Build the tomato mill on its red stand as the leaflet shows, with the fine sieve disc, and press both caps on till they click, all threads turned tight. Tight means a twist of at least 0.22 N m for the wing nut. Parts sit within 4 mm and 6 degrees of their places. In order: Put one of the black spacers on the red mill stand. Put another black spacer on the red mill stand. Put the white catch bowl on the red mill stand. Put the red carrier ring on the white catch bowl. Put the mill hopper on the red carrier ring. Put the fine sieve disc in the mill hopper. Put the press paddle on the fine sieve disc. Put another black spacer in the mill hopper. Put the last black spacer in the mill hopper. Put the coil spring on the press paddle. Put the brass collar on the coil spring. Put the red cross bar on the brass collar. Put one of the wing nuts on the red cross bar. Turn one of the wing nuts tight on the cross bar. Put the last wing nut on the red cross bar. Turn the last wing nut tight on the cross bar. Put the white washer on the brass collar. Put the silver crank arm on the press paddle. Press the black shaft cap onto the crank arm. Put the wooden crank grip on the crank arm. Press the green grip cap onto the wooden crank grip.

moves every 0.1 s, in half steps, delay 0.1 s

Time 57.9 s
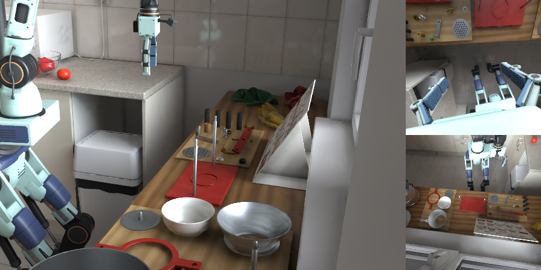C520 R458590642499600500496500400138e375501627

hold
B504500497
B515499490
B530497481
B544496473
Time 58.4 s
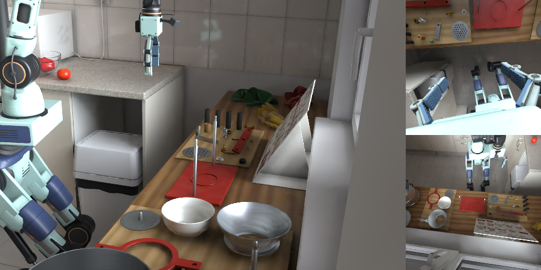C520 R462590640500600499494499400138e377501626

B553495467
B557495464
B557495463
B554495465
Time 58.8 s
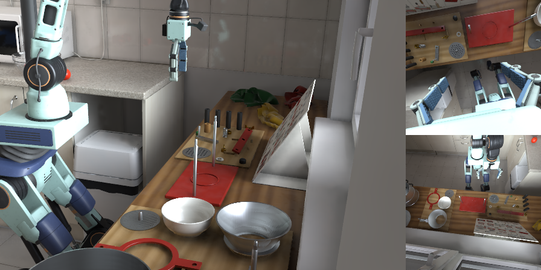C520 R487590624499600500484500401138e399501620

B546495470
B534497478
B520498487
hold
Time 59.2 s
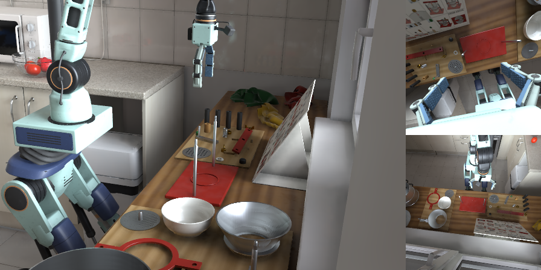C520 R505591610499600500476500403138e419501612

hold
hold
hold
hold
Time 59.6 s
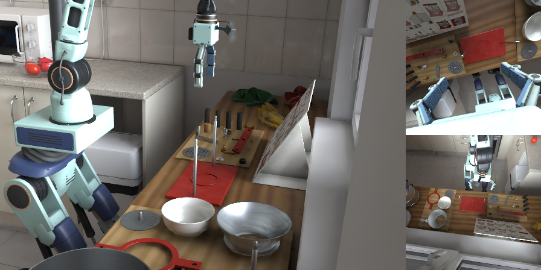C520 R505590610499600500476500403138e420501612

hold
R500508520500500500460
R502518546500500500460
R501528576500500500460
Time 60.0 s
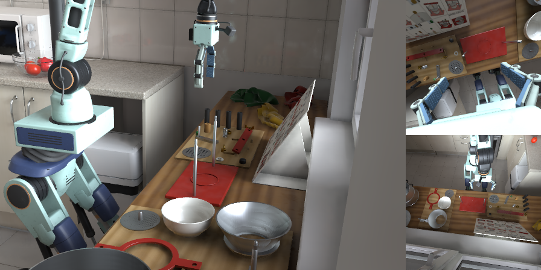C520 R505592612499600500476500403134e420501612

R502536598500500500460
R502540610500500500460
R503542615502500499460
R501544616502500499460
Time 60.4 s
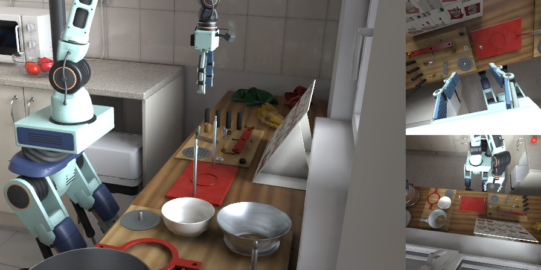C520 R506600634499600499476499403080e424502615

R503542615502500499473
R504542616
R503542615
R503542615
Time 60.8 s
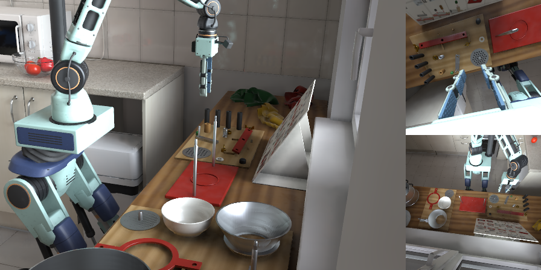C520 R506609659499600499476499403046e434505621

R502542613
R503542615
R501544616
R502542613
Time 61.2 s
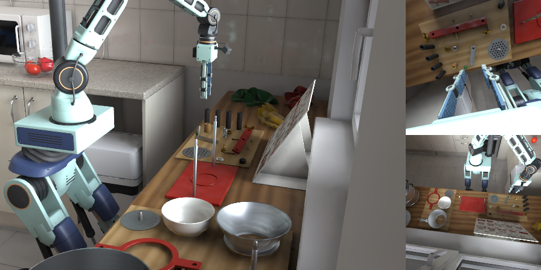C520 R507619685499600499476499403046e445513632

R504542614
R504542614
R503542612
R502538603503502498500
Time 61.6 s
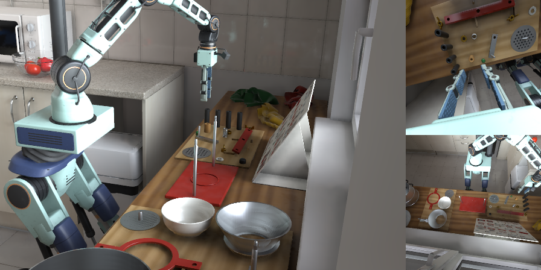C520 R508628710499600499476499403046e453524647

R503536588
R503528555
R502522526
R502514509
